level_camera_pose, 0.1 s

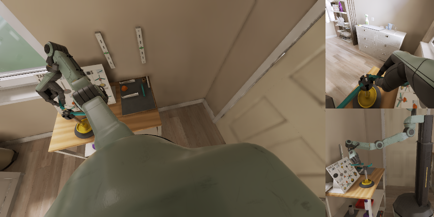R -566 521 351, 21 88 -43, -89 -1 -45, 0, tips 19 44 148, 22 68 150, 8 54 76, -14 51 67. Base. Camera 772, 0 86 52, 100 0 0
R359630338521588457411499455000t500500500i500500500m500500500r500500500 B500500500

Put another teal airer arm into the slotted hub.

R358633338520588457411499455000t505537482i508463480
